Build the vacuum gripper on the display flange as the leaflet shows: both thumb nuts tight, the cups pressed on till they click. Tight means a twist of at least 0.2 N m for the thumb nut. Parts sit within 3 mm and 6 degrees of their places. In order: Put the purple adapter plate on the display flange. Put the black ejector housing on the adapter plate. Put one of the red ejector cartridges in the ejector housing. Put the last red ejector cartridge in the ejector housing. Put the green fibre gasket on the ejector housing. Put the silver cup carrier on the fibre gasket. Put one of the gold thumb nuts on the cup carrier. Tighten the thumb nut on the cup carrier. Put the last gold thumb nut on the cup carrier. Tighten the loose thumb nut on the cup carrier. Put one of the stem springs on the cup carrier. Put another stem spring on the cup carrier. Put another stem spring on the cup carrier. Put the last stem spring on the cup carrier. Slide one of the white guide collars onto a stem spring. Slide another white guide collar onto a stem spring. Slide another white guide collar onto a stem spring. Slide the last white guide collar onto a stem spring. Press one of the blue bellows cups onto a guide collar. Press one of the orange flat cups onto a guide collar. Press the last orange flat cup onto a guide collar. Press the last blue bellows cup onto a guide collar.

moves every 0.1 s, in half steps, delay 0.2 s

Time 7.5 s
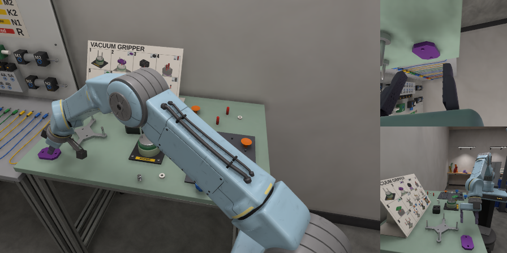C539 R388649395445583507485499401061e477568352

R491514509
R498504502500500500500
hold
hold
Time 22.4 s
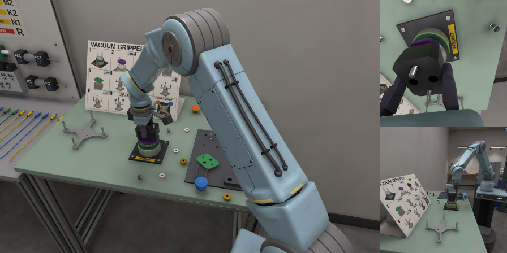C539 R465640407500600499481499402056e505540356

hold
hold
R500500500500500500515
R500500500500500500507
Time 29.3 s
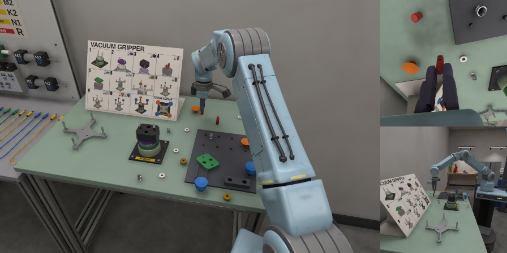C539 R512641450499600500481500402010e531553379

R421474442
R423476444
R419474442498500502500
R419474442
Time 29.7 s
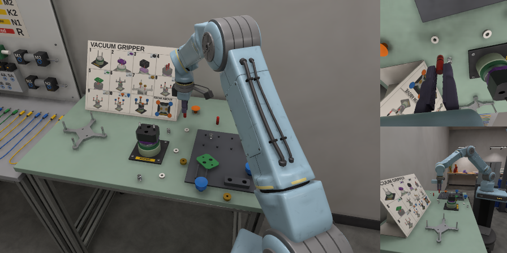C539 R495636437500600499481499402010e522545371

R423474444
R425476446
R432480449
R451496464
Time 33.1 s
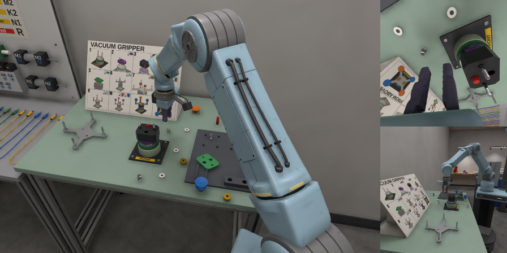C539 R484637426498600499461498408021e513542363

R591526557500532500500
R593526557502532500500
R593524557502532498500
R589522555500532500500
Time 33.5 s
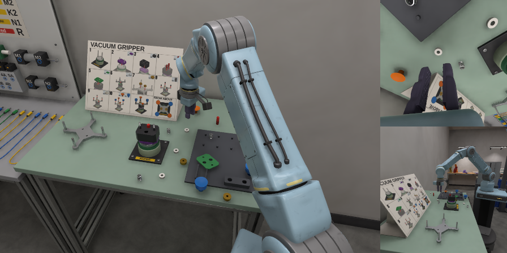C539 R501642437498600499442498418021e521547371

R591524555500532500500
R587526553500530498500
R557528535500520498500
R532530519500512500500
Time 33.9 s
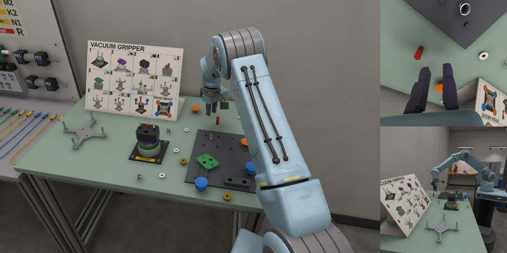C539 R524648451499600499422499437021e529555380

R515518509
R504506504502502500500
hold
hold
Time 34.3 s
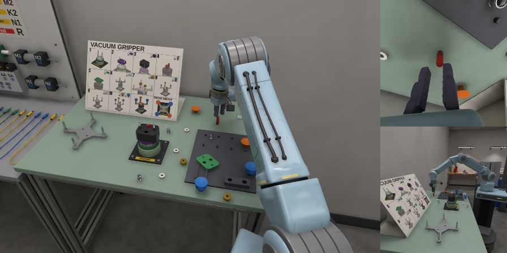C539 R530653455499600499417499444021e533561385

R498506498
R498514498500498500500
R498520500
R500522500500500500494
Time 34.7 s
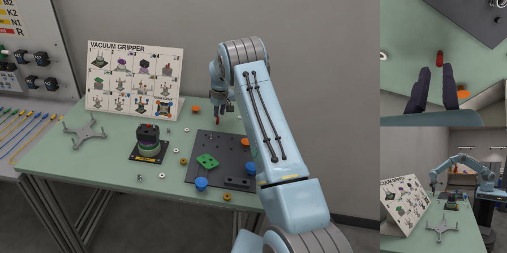C539 R530654455499600500417499444021e533561385

R500514500
R502506500
hold
R500500500500500500491
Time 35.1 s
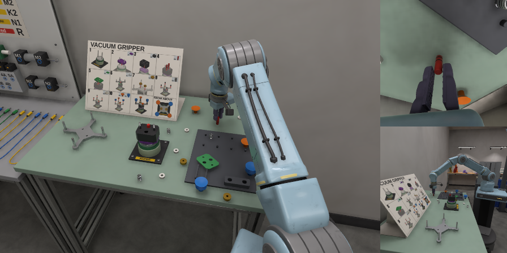C539 R530657455499600500418499443015e533563386

hold
hold
hold
R500496500
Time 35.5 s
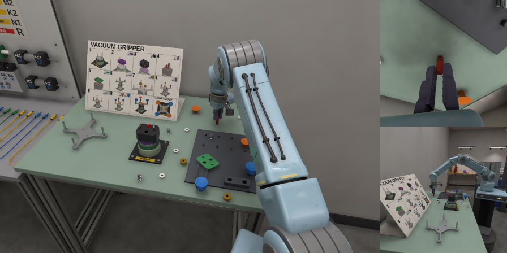C539 R530657455499600500418499443011e533563386

R498480498
R491464493
R470456480500504500500
R451460468500506500500
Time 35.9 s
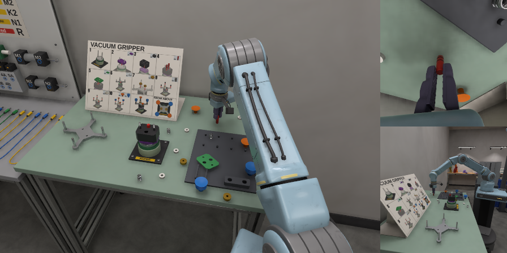C539 R530655455499600500417499444010e533562385

R451468468500504500500
R466478477500504500500
R483490489
hold
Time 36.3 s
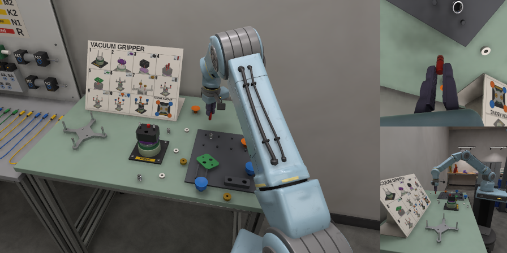C539 R521646449499600500416499446010e528554379

R500500500
R500500500
R496498496
R481488488500502500500
R464476475500504500500
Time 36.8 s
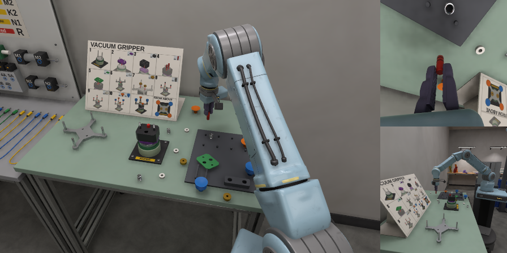C539 R519646448499600500415499447010e527553378

R443464461500506500500
R428458452500508500500
R419452444500510502500
R419452444498510502500
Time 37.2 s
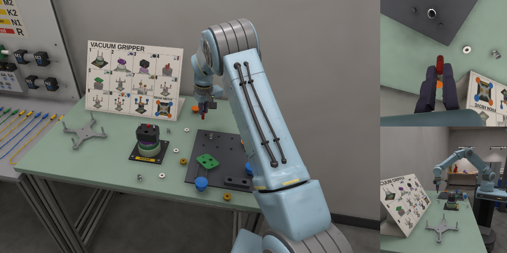C539 R512641443499600500414499449010e523548373

R419450444498510500500
R419452444500508500500
R419450446500508502500
R417450445500510502500
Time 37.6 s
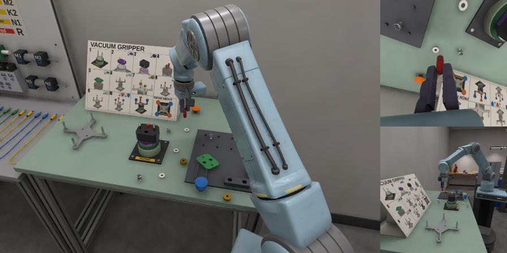C539 R495630431499600500410499456010e514540361

R417456445500510500500
R417468443498508500500
R428506452498508502500
R443544463500506502500
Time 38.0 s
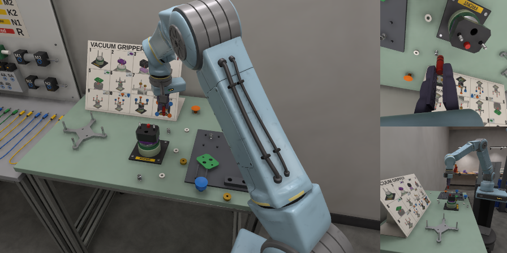C539 R479621420498600501408498462010e508534350

R466558479
R489548491
R500528500
hold
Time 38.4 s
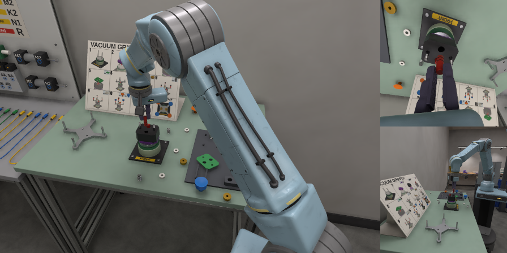C539 R464626410498600501406498466010e501536347

hold
hold
R500504500500502500500
R500508500
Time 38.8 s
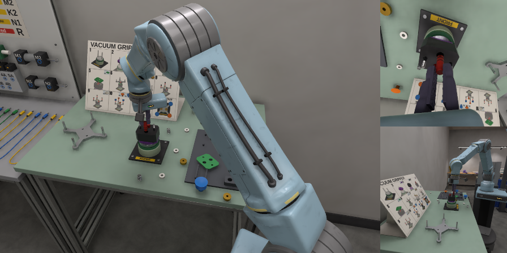C539 R464629410497600501406498466010e500537348

R500510500
R500514500
R500528500
R500540502
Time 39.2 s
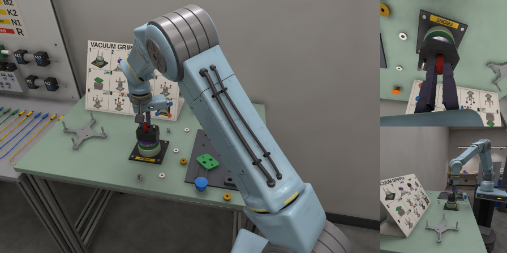C539 R464631410497600501406498467010e500538348

R500532502
R500516500
hold
hold
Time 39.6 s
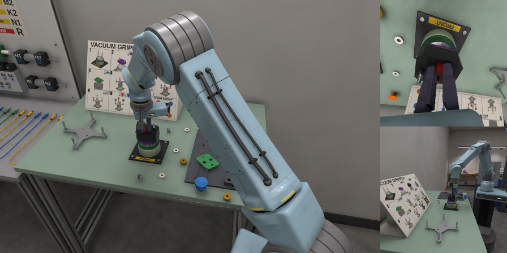C539 R464638410497600500406498467010e498541350

hold
R500500500500500498514
R500500500500500498508
hold
hold
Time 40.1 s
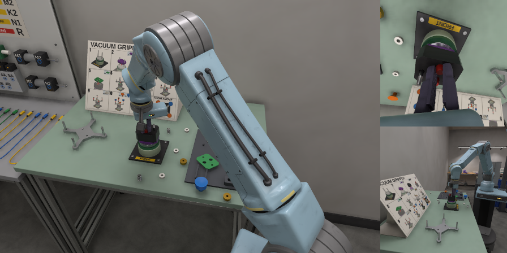C539 R464638410497600501406498467010e498541350

hold
R498500500
R496490498
R498472498500500502500
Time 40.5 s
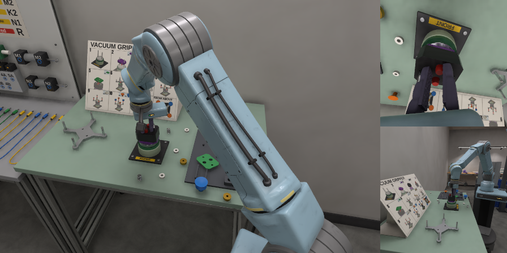C539 R464638410498600501406498467018e498541350

R506454496498500502540
R520448494498498502540
R541472489496494502540
R565514481496490500539
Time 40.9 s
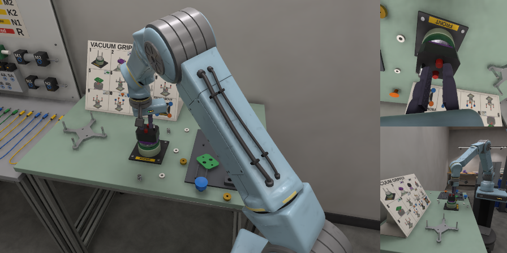C539 R464633409497600500406498467019e499538348

R578540478494486500500e531484506
R582548473494486500500
R580548475494486500500
R584550475494486500500
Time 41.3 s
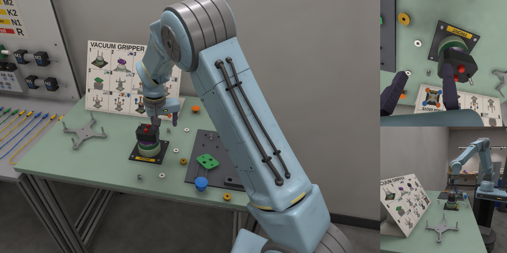C539 R477633406496600497408495461065e507533348

R584550475494486500500
R580548473494488500500
R578548476494488500500
R578548478494488498500
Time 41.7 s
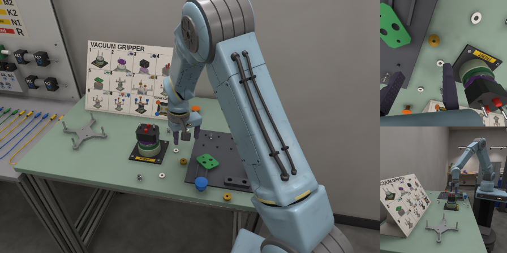C539 R495644400496600492413493451065e514532352

R561544481494490498500
R535538487496494500500
R515528493
hold
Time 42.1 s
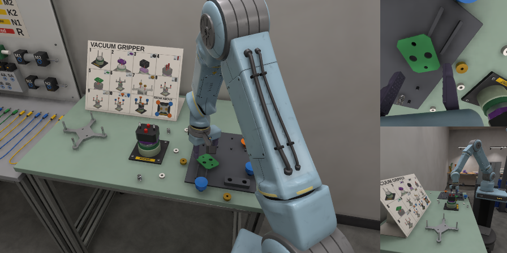C539 R511654395497599487417490445065e522534359

hold
hold
R502500500
R502502500
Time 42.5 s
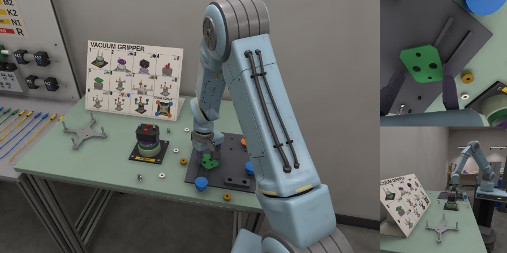C539 R513657394497599487418490444065e523536362

R502506500
R500510500
R500512500
R500510500500500498494
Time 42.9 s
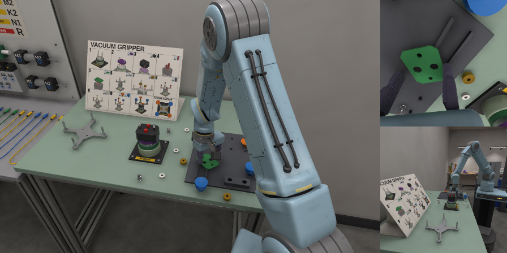C539 R513658394497599487418490444065e523536362

R502506500
hold
hold
R500500500500500500487
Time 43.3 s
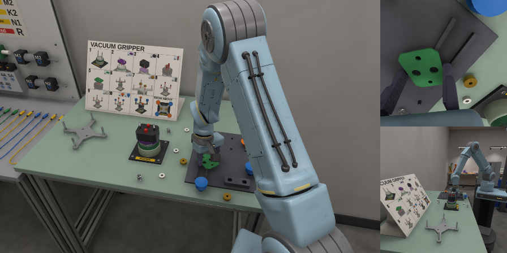C539 R513660394498599487418490444059e522537363

hold
hold
hold
R500498502
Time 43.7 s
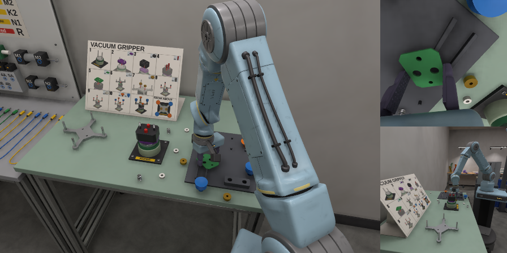C539 R513660394498599487418490444056e522537363

R500486502
R500470504
R496456506500496500500
R493452507500494500500
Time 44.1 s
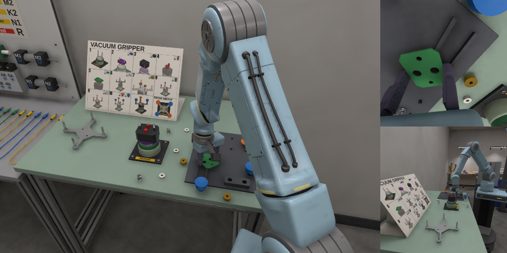C539 R513659395498599486418490444055e522537362

R489458507500494500500
R488468505500494500500
R492486503
hold
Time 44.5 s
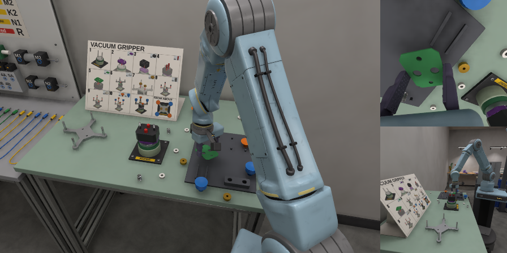C539 R512650396498599487419491442055e523532357

R500500500
hold
R498496500
R488482503502494500500
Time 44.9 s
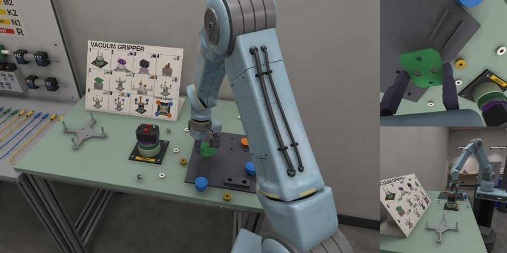C539 R511647396498599487421491440055e523531356

R474466506502488500500
R451456512504476500500
R433456515506468500500
R423456518506464500500
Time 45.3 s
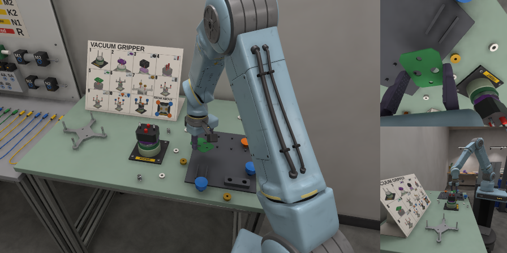C539 R507642397499599488425491435055e522529354

R421456518506464500500
R421456518506464502500
R421456518506464502500
R419456519506464502500
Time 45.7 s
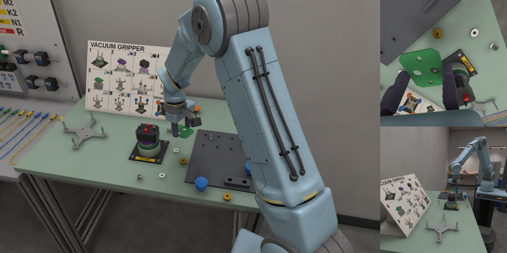C539 R490633401502600493445495417055e518528349

R419460519506464504500
R425480518506464504500
R435504515506468502500
R457528510504480502500
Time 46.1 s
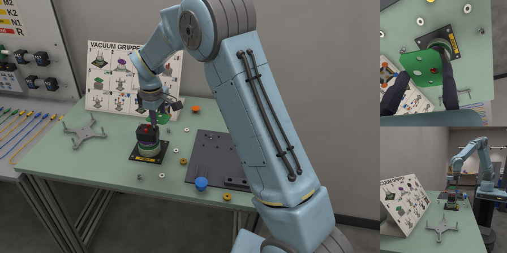C539 R473624405501600498470498405055e513530348

R482540503
R498528500
R500510500
hold
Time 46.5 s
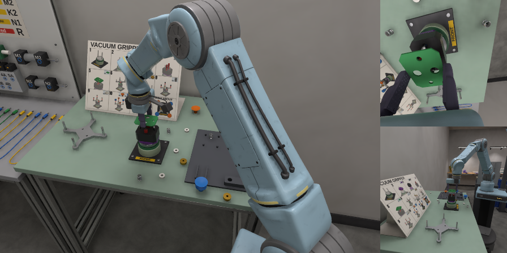C539 R465630407501600500482500402055e508535352

hold
R500504502
R500508502
R500510500
R500514500
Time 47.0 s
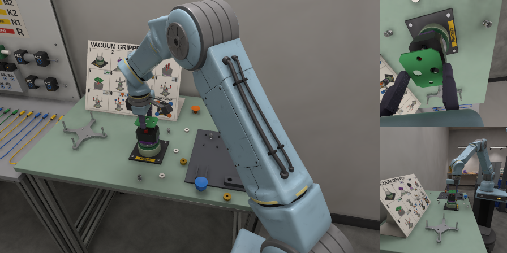C539 R465630407501600500482500402055e508535352

R500526500
R500536500
R500530500
R500516500
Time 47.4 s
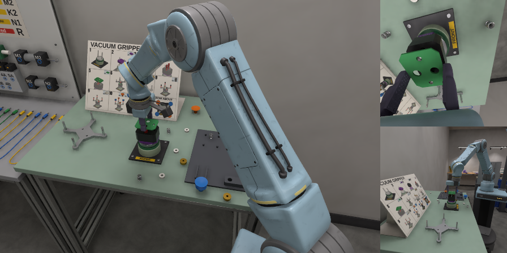C539 R465634407501600500482500402055e507537353

R500508500
R500504500500500502500
hold
hold
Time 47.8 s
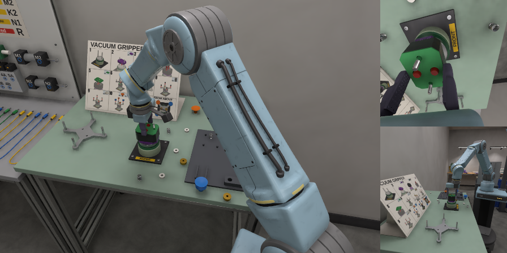C539 R465638407501600501482501402055e506539354

R502504500500500500514
R502504500500500500508
hold
hold
